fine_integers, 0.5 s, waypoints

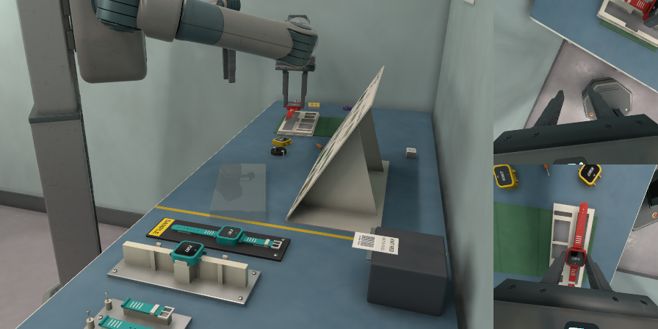R 635 70 75, -1 0 -100, -84 54 0, 47. L 470 303 134, -1 0 -100, -1 -100 0, 60. Base. Camera -5 -1335 472, 29 88 -38, 95 -32 -1
63466,7022,7495,15092,-27455,9,4736,47018,30270,13405,31409,-129,-99,6007,0,0,0

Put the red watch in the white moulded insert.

63886,7850,3809,15146,-27563,9,4164,47018,30203,13428,31420,-135,-101,6007,5,1,0
